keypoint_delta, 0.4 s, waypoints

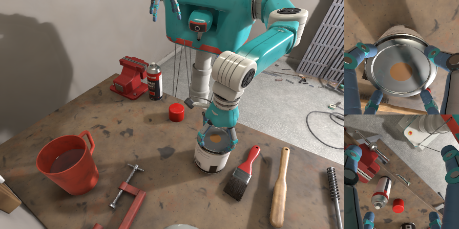R -32 239 861, 0 100 0, 84 0 -54, 126, tips 0 -73 123, 72 0 123, 0 72 123, -72 0 123. L 129 415 333, 0 100 0, -50 0 87, 85, tips 0 48 123, 51 0 123, 0 -51 123, -50 0 123. Camera 1448, 0 70 71, 100 0 0

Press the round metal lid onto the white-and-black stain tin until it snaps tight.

R500500500 L501506500507499486492499512t500487499i470500495m500529495r529500495
